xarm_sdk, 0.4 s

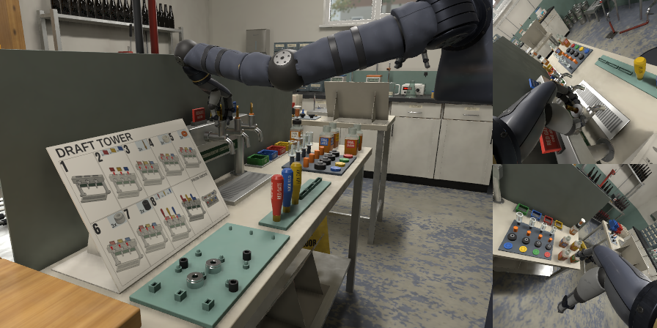R 421 -379 1226, 0 0 -100, 100 0 0, 96, tips 15 -12 123, 21 106 124, 4 106 125, -13 107 122, -28 104 102. L 619 387 1066, 0 0 -100, -13 99 0, 24, tips 22 -27 124, 24 -68 125, 5 -64 124, -10 -43 56, -22 -42 51. Base. Camera -282 1059 1233, 73 -63 -26, -65 -76 0
right.set_servo_cartesian([420.5, -379.1, 1226.0, -179.9, 0.0, 90.0])
right.set_gripper_position(850)
right.move_thumb(15.0, -12.0, 123.1)
right.move_index(21.1, 105.6, 124.2)
right.move_middle(4.0, 106.3, 125.3)
right.move_ring(-12.5, 106.7, 121.6)
right.move_little(-28.1, 104.4, 102.2)
left.set_servo_cartesian([618.9, 386.9, 1065.9, -179.9, 0.2, -172.3])
left.set_gripper_position(212)
left.move_thumb(22.2, -27.0, 124.1)
left.move_index(23.9, -67.9, 125.2)
left.move_middle(4.6, -63.9, 124.5)
left.move_ring(-9.7, -42.7, 55.6)
left.move_little(-21.9, -42.2, 50.5)
base.move(0.0, 0.0, 0.0)

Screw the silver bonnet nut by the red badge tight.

right.set_servo_cartesian([419.5, -379.4, 1226.2, -180.0, 0.0, 90.0])
left.set_servo_cartesian([617.0, 386.0, 1065.7, -180.1, 0.0, -172.6])
left.set_gripper_position(332)
left.move_thumb(18.6, -18.9, 124.2)
left.move_index(23.9, -73.5, 125.2)
left.move_middle(5.7, -73.3, 124.7)
left.move_ring(-9.7, -41.7, 59.6)
left.move_little(-21.9, -40.2, 54.5)
base.move(0.0, 0.2, 0.0)
